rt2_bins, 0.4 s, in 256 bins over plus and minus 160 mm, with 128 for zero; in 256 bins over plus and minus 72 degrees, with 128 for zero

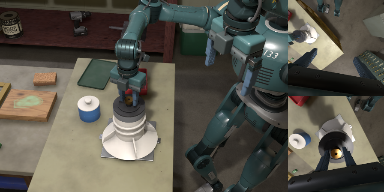R 535 -137 213, -1 0 -100, -53 85 1, 39. L 463 198 532, 0 0 -100, 0 100 0, 110. Base. Camera 924 593 1002, -38 -62 -68, -86 51 1

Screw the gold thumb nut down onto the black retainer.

0 128 128 128 128 128 129 253 128 128 128 128 128 128 0 128 128 128
